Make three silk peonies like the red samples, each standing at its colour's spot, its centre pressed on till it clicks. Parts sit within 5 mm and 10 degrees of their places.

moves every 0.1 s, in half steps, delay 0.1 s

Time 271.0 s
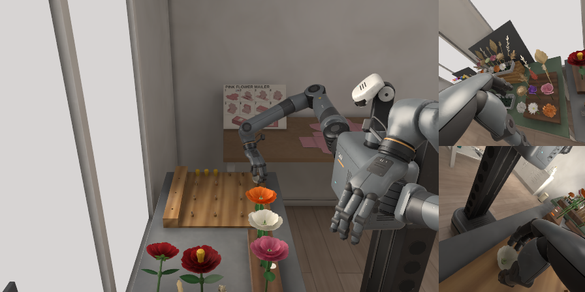C525 R545715623500600500538500408051t517512624i526579625m506579625r487540566e608625645 L568612399500600500580500560096t517513622i529394623m506393625r482393621e649626403

Rt500503500i500499500m500498500r500500498
hold
hold
Rm500498499
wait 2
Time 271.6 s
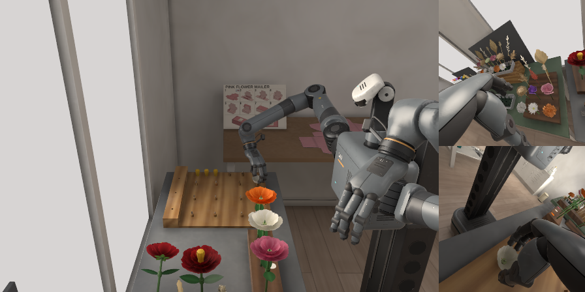C525 R545715623500600500538500408049t517513624i526579625m506579625r487540564e608625645 L568612399500600500580500560096t517513622i529394623m506393625r482393621e649626403

R500488500
R500474500
R501462498
R499458493
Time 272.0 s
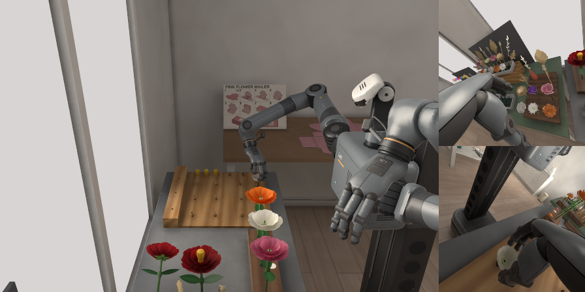C525 R545712623500600500538500408049t517513624i526579625m506579624r487540564e609624645 L568612399500600500580500560096t517513622i529394623m506393625r482393621e649626403

R497458474
R495460451
R491458431
R489450417
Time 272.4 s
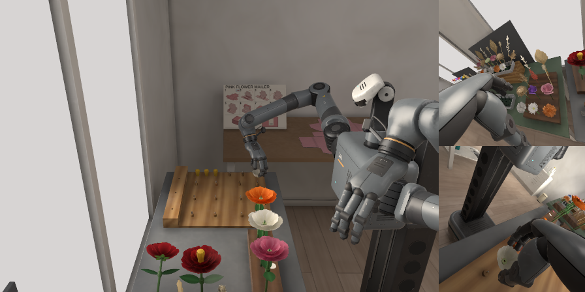C525 R544703616500600500538500408049t517513624i526579625m506579624r487540564e611622645 L568612399500600500580500560096t517513622i529394623m506393625r482393621e649626403

R488446410
R489446408
R489446408
R487446407
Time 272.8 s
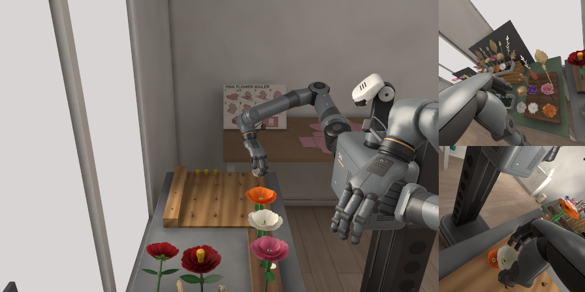C525 R541690594500600500538500408049t517513624i526579625m506579624r487540564e608622644 L568612399500600500580500560096t517513622i529394623m506393625r482393621e649626403

R486446409
R488446410
R490446411
R490446411e449494486
